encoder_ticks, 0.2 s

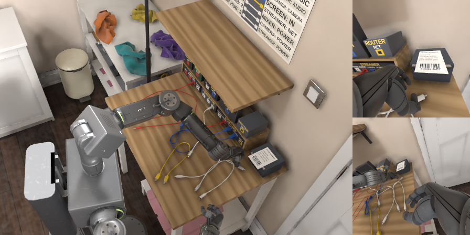R joints 82 75 -90 129 93 -34 81, 429 -124 190, -21 86 -47, 92 1 -40, 18, tips 13 24 105, 20 55 105, 6 54 106, -8 34 55, -18 33 50. L joints 88 23 -114 77 42 -57 138, 682 115 50, 36 -33 -87, -67 -74 1, 12, tips 14 -22 90, 14 -57 91, 6 -37 62, -8 -33 55, -18 -33 50. Torso joints 664. Base. Camera 149 -596 1395, 17 60 -78, 97 -23 4
2984,2900,1025,3514,3110,1659,2965,18,13,24,105,20,55,105,6,54,106,-8,34,55,-18,33,50,3046,2312,749,2926,2523,1394,3618,12,14,-22,90,14,-57,91,6,-37,62,-8,-33,55,-18,-33,50,664,0,0,2048

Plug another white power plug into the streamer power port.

2982,2900,1025,3514,3109,1661,2964,18,13,24,105,20,55,105,6,54,105,-9,34,55,-18,33,50,3012,2291,743,2887,2493,1422,3633,13,14,-22,90,14,-56,92,6,-37,62,-8,-33,55,-17,-33,49,665,0,0,2048
